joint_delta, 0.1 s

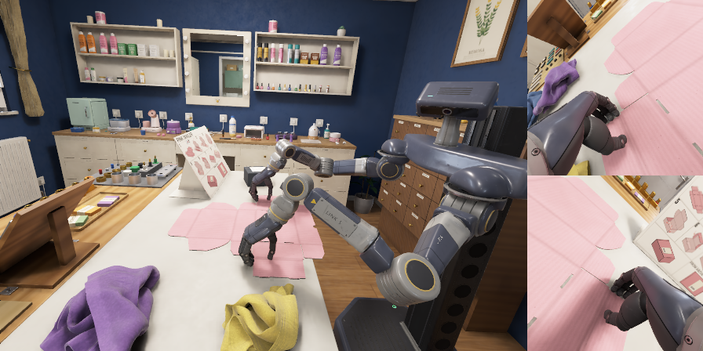R joints 31 80 -62 73 54 -88 32, 623 -187 818, -13 0 -99, 99 1 -13, 36, tips 15 22 124, 21 73 125, 4 73 125, -12 73 122, -28 75 109. L joints 33 76 -56 73 50 -91 26, 622 220 818, -13 0 -99, -99 -1 13, 36, tips 15 -21 125, 21 -73 125, 4 -72 125, -12 -73 122, -28 -75 109. Torso joints 360. Base. Camera 625 804 1251, 0 -95 -32, -100 -1 5

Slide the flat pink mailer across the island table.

R531481499577501466530499t501500500i500499501m500499500r500500500l500501500 L535477498576504462522499t500500500i499502500m500500501r500500500l500499500 B500500500
